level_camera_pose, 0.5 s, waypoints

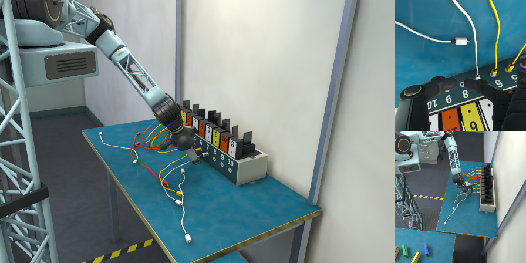R 14 612 1257, 42 83 36, -29 -26 92, 13, tips 0 -19 157, 30 122 159, 0 17 160, -30 122 159. Camera 1493, 1 37 93, 100 -4 0
R504653564542583536471474592013t500500500i500500500m500500500r500500500

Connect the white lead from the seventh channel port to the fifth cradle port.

R495655536545590501532483593013t500499500i500503498r500503498
